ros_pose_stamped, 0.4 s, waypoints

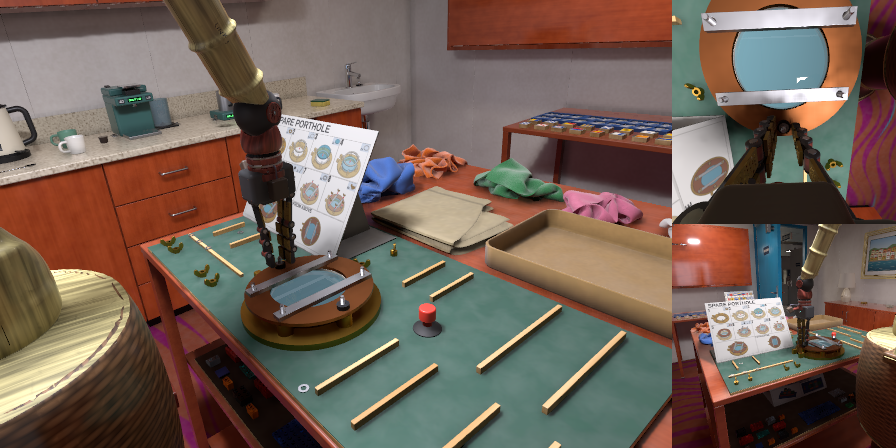R 481 139 84, 0 0 -100, -100 -1 0, 24. Base. Camera 109 -586 487, 53 75 -40, 79 -61 -8
pose: {position: {x: 0.4807, y: 0.1387, z: 0.0842}, orientation: {x: -0.711, y: 0.704, z: 0.000, w: 0.001}}
gripper: {position: 0.0241}
base: {forward: 0.0000, left: 0.0000, turn_left: 0.000}

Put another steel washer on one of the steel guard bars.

pose: {position: {x: 0.4775, y: 0.1575, z: 0.1111}, orientation: {x: -0.711, y: 0.704, z: 0.000, w: 0.001}}
